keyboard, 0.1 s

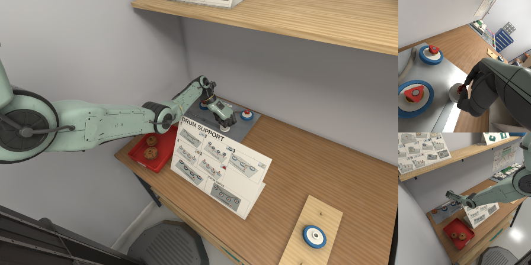R 57 791 725, 0 100 0, 81 0 -58, 7, tips 22 37 128, 24 75 129, 8 52 87, -13 48 77. Base. Camera 855, -8 76 65, 99 10 0

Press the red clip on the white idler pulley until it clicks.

> z12 index -1 2 0 middle 0 1 1
